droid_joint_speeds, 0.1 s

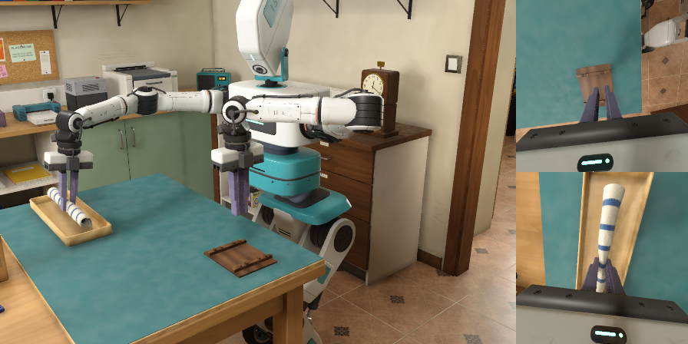R joints 97 22 -103 43 -82 79 -67, 672 -260 842, 15 -1 -99, -99 4 -15, 16. L joints 121 55 -110 112 108 -89 -39, 410 251 916, 0 0 -100, -100 6 0, 14. Torso joints 255. Base. Camera 1140 1180 1414, -62 -72 -32, -76 65 -1

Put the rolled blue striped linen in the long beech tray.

[-0.09, 0.10, -0.03, 0.22, -0.05, -0.13, 0.12, 0.89, 0.00, 0.00, 0.00, -0.01, 0.00, 0.00, 0.00, 0.89, 0.000, 0.000, 0.000, 0.00]
